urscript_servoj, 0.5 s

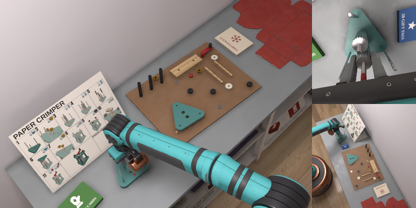R joints -36 -2 107 0 75 -165, 521 337 114, 0 0 -100, 36 -93 0, 29. Camera -152 376 1403, 55 -14 -82, -34 -94 -7
servoj([-0.6331, -0.0334, 1.8628, -0.0012, 1.3071, -2.8790])
rq_move(188)

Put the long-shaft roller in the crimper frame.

servoj([-0.6322, -0.0287, 1.8835, -0.0012, 1.2818, -2.8799])
rq_move(211)
